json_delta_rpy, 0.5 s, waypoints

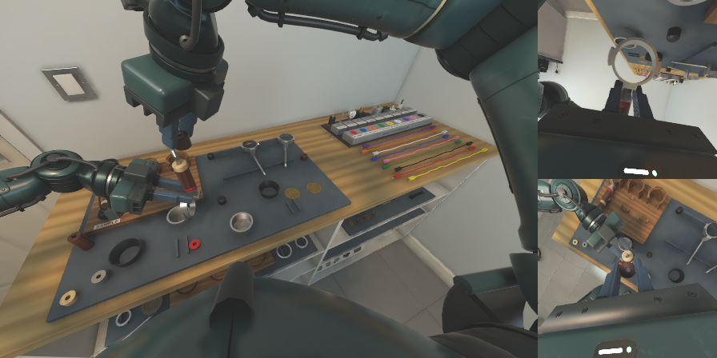R 382 95 309, 29 41 -86, 84 -54 3, 25. L 401 132 151, 0 -90 -43, 100 0 1, 20. Base. Camera 111 -11 457, 71 -10 -70, -14 -99 0

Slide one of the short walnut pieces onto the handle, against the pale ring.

{"right": {"position": {"x": 1.0, "y": 4.5, "z": 1.1}, "rotation": {"roll": 0.3, "pitch": 0.0, "yaw": 0.1}, "grip": 0.00}, "left": {"position": {"x": -0.1, "y": -0.1, "z": 0.6}, "rotation": {"roll": -0.1, "pitch": 0.0, "yaw": 0.0}, "grip": 0.00}, "base": {"forward": -0.1, "left": 0.1, "turn_left": 0.0}}
